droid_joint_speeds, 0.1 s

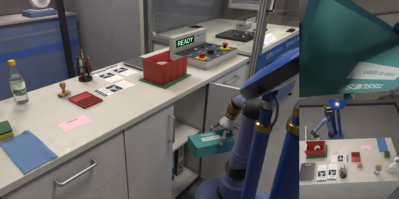R joints 34 -10 -23 127 16 72 -123, 254 -168 600, 18 31 -93, 46 81 36, 133, tips 0 -77 148, 65 36 148, -63 35 148. Torso joints 58. Camera -299 966 1476, 62 -64 -45, -72 -69 -2

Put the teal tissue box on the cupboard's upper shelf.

[-0.05, -0.04, -0.03, -0.06, -0.02, 0.08, 0.06, 0.17, 0.000, 0.000, 0.000, 0.000, 0.000, 0.000, 0.000, 0.000, 0.000, -0.091]
